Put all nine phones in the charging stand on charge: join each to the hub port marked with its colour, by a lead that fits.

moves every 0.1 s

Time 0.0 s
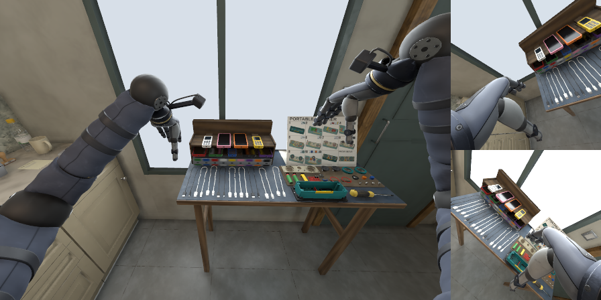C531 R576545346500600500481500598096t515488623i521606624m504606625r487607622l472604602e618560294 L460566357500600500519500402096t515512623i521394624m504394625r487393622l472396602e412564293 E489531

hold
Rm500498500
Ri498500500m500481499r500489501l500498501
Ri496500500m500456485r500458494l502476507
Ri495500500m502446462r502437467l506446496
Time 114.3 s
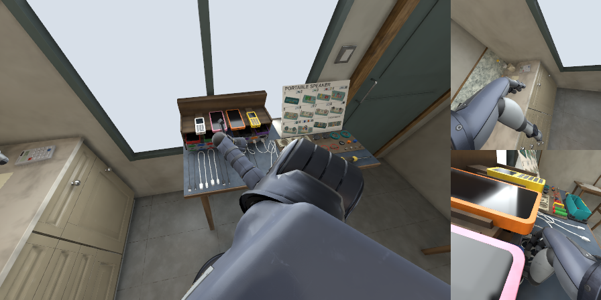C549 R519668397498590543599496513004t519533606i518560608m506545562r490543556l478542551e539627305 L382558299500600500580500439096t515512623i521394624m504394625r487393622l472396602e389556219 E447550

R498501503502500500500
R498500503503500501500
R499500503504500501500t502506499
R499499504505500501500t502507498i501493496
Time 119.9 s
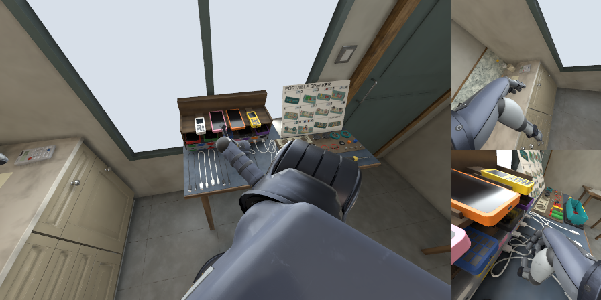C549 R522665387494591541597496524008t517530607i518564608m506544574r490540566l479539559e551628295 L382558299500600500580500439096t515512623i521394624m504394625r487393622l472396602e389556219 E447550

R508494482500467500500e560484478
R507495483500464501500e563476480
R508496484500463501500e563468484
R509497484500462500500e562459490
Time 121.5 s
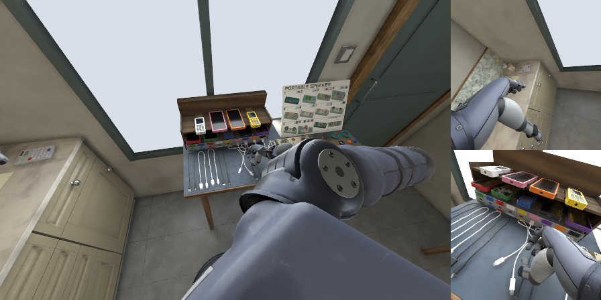C549 R532661365459591491472497596008t517531607i518564608m506544574r490540566l479539559e607575298 L382558299500600500580500439096t515512623i521394624m504394625r487393622l472396602e389556219 E447550

R503500496500489500500e500500499
R502500496500489500500e500502498
R502500496500489500500e499507496
R502499496501489500500e498514490
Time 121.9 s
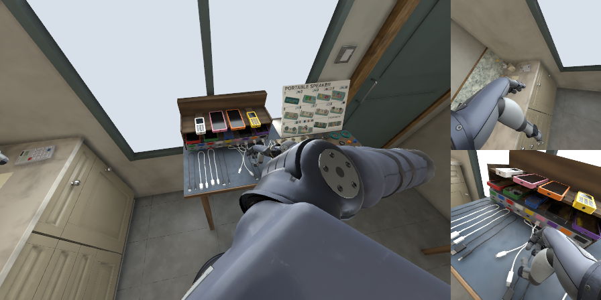C549 R534661363462591484455497589008t517531607i518564608m506544574r490540566l479539559e607576297 L382558299500600500580500439096t515512623i521394624m504394625r487393622l472396602e389556219 E447550

R502499495500489501500e497520485
R504499493500483500500e492529484
R506500489500472500500e487533490
R506501486500465500500e487522507
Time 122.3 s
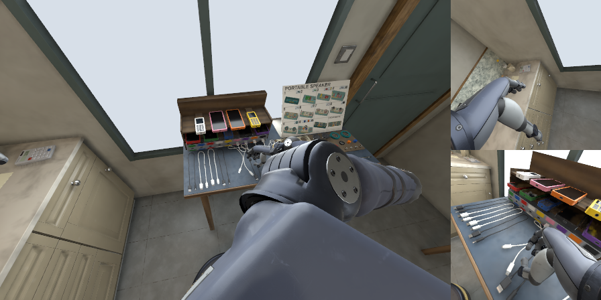C549 R536660359467591474432496573008t517531607i518564608m506544574r490540566l479539559e604588291 L382558299500600500580500439096t515512623i521394624m504394625r487393622l472396602e389556219 E447550

R506503486500463500500e489508523
R506505487499463500500e490501531
R506507487499463500500e489498533
R506507487500466500500
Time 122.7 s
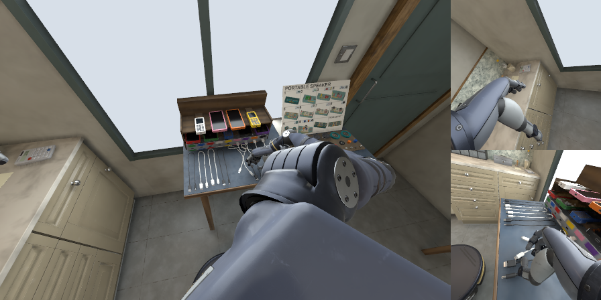C550 R539662352486591460403496525008t517531607i518564608m506544574r490540566l479539559e599590302 L382558299500600500580500439096t515512623i521394624m504394625r487393622l472396602e389556219 E447550

R505506489500471499500
R504506491499477499500
R502506494499483499500
R501506496500489500500
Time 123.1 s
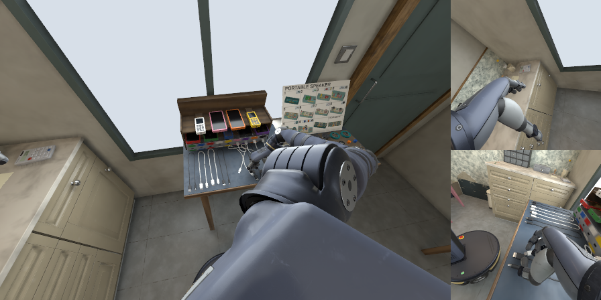C549 R541665349500590457400496492008t517531607i518564608m506544574r490540566l479539559e595590311 L382558299500600500580500439096t515512623i521394624m504394625r487393622l472396602e389556219 E447550

R501505498500495500500
R501504498500498500500
R500503499
hold
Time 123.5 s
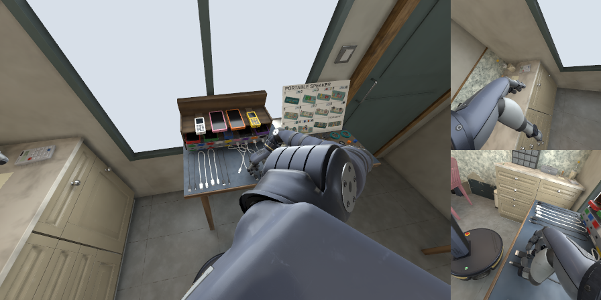C549 R542667348503591458401496484008t517531607i518564608m506544574r490540566l479539559e593591313 L382558299500600500580500439096t515512623i521394624m504394625r487393622l472396602e389556219 E447550

hold
hold
R498504497500501500500
R496509494500503500500
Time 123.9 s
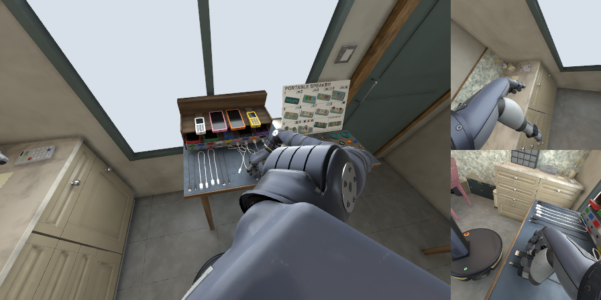C549 R541668347503591458401496485008t517531607i518564608m506544574r490540566l479539559e593591312 L382558299500600500580500439096t515512623i521394624m504394625r487393622l472396602e389556219 E447550

R497509495
R499507498
R500505500
R500505500
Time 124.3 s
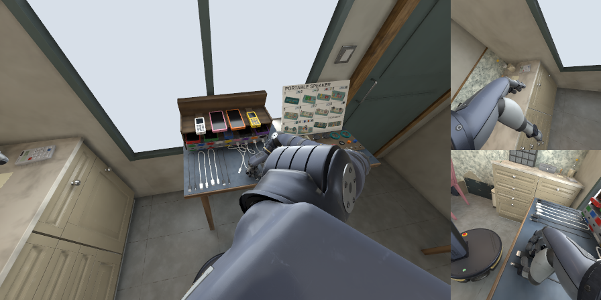C549 R540671346502591458401496487007t518531606i518564608m506544574r490540566l479539559e593593311 L382558299500600500580500439096t515512623i521394624m504394625r487393622l472396602e389556219 E447550

hold
hold
hold
Rt499503501i501494500
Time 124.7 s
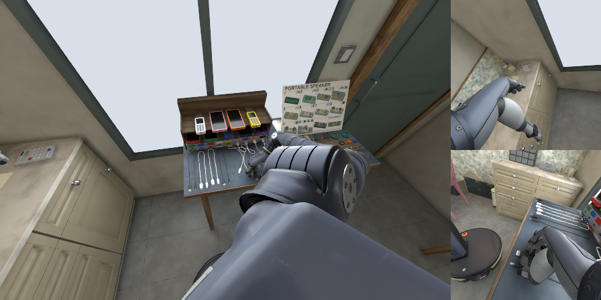C549 R540671347502591458401496487007t519532606i518564608m506544574r490540566l479539559e592593312 L382558299500600500580500439096t515512623i521394624m504394625r487393622l472396602e389556219 E447550

hold
Ri501494500
Rt498498500i500498498
Rt498500499i500496497m500500497r500500498l500501498
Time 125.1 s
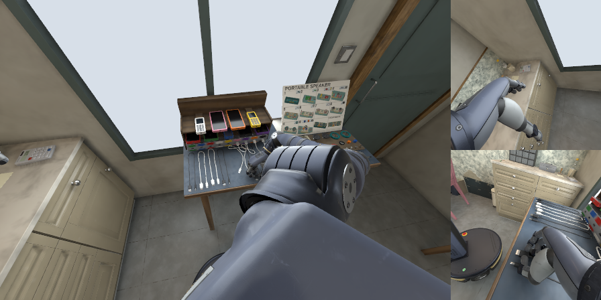C549 R540671347502591458401496487004t519533605i518560609m506544574r490540566l479539559e593593312 L382558299500600500580500439096t515512623i521394624m504394625r487393622l472396602e389556219 E447550

R502504499r500500497l500500497
R502502500t499502500m500500497r500500497
R502499503m500500497r500500497l500500498
R503498510
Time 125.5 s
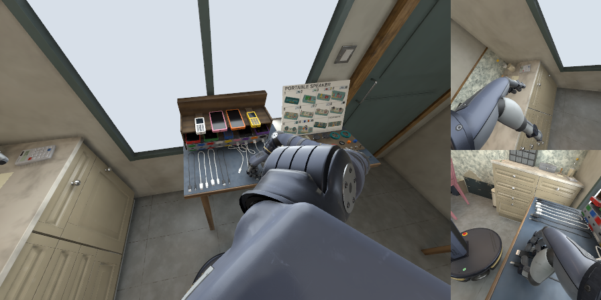C549 R541671347502591458401496487004t519533606i518560608m506544570r490540562l479539556e592593312 L382558299500600500580500439096t515512623i521394624m504394625r487393622l472396602e389556219 E447550

R503498519m500500497r500501497l501501498
R502499525500500500500i501497499l500501498
R499500529l500501499
R497503526r499501500
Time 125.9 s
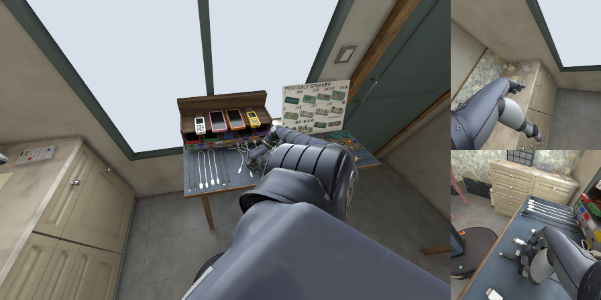C549 R541671359502591458401496487004t518533606i519560608m506544567r490541560l478540554e586594318 L382558299500600500580500439096t515512623i521394624m504394625r487393622l472396602e389556219 E447550

R497509520i500498499
R498510511
R500506504i500496498m500500501l500500501
hold
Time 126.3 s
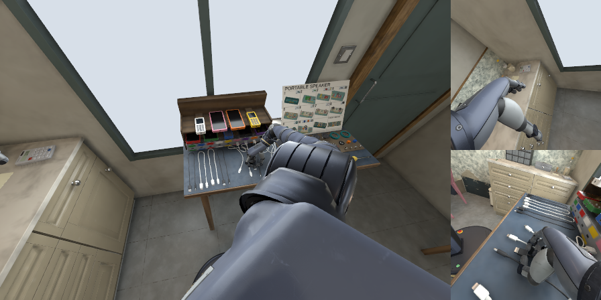C549 R540673363502591458401496487004t520533606i518560608m506544568r490541560l478541554e580597324 L382558299500600500580500439096t515512623i521394624m504394625r487393622l472396602e389556220 E447550

hold
hold
R501503501i501497499
R501501500t498500500i500499499m500500502r500500502l501499502
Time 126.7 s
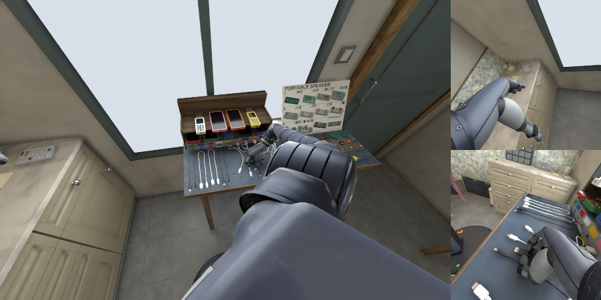C549 R540673363502591458401496487004t520533606i518560608m506544568r490541561l478541555e581596323 L382558299500600500580500439096t515512623i521394624m504394625r487393622l472396602e389556220 E447550

R501501498t498499501i500501500m500501504r500501503l501498503
R501502497i500502500m500500502r500501503l500499504
R501504497t498498501i500502500m500500502r500500502l500499502
R501505497m500500502l500500502
